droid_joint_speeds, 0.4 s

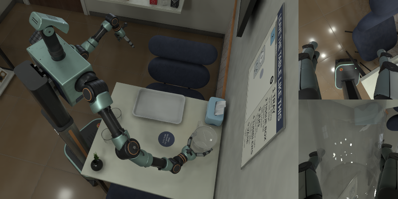R joints -27 56 52 -150 -49 125, 401 -711 135, 99 -11 -8, 11 99 -1, 112, tips 0 -62 147, 12 65 147, -12 68 148. L joints 28 0 85 13 -99 95, 609 189 147, 24 -21 -95, 1 -98 22, 126, tips 0 75 145, 12 -74 147, -12 -74 147. Torso joints 742. Base. Camera -204 -904 1580, 35 37 -86, 71 -70 -1

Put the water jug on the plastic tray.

[-0.21, 0.15, 0.19, 0.31, 0.03, -0.13, 0.24, 0.000, 0.000, 0.000, 0.000, 0.000, 0.000, 0.000, 0.000, 0.000, 0.00, 0.00, 0.00, 0.00, 0.00, 0.00, 0.00, 0.000, 0.000, 0.000, 0.000, 0.000, 0.000, 0.000, 0.000, 0.000, 0.000, 0.000, 0.000, 0.000]
